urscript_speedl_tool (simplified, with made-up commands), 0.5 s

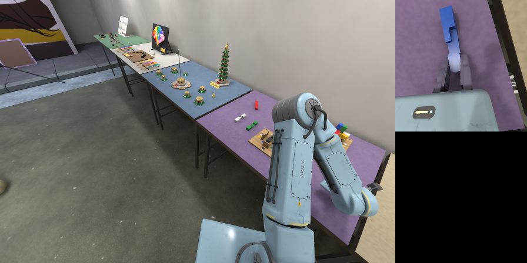R 589 602 223, 59 74 32, 48 -1 -88, 19. Camera 618, 0 71 71, 100 0 0

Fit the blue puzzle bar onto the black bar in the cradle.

speedl(in_tool([0.030, -0.006, -0.031, 0.00, -0.02, -0.07]), a=5)
rq_move(255)
